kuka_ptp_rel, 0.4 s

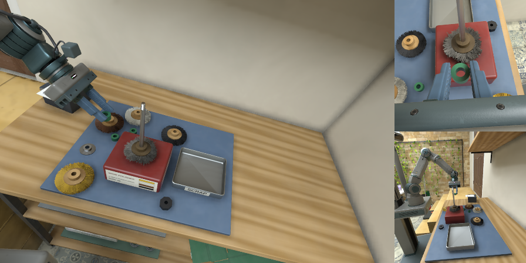R joints -41 29 -50 117 -34 52 -63, 462 -161 211, -14 -73 -67, -98 17 1, 25. Torso joints 504. Camera 51 -317 605, 70 -16 -70, -1 -98 22

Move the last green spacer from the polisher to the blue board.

PTP_REL {A1 2.68, A2 12.73, A3 5.25, A4 0.36, A5 4.66, A6 -9.34, A7 5.87}
GRIP(15.0)
SET_torso({t1 -0.9})
